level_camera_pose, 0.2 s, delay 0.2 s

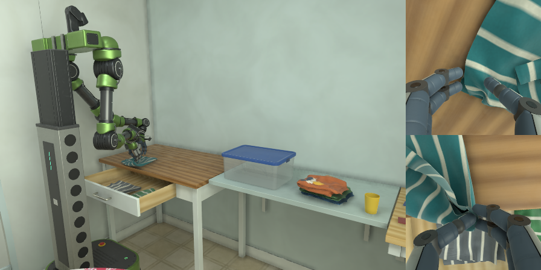R -470 549 1945, 18 94 27, 79 3 -61, 0, tips 0 -5 141, 12 7 144, -12 7 144. L -487 583 2219, 2 100 1, -25 2 -97, 30, tips 0 24 146, 12 -23 147, -12 -23 147. Base. Camera 1400, 0 20 98, 100 2 0
R383637736518594527579503439000t500500500i500500500m500500500 L378646805502600501475502403030t500500500i500500500m500500500 B500500500

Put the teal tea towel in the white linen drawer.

Rt500515492i500486493m500486493 L378648805502600501475502403030i500499500m500499500
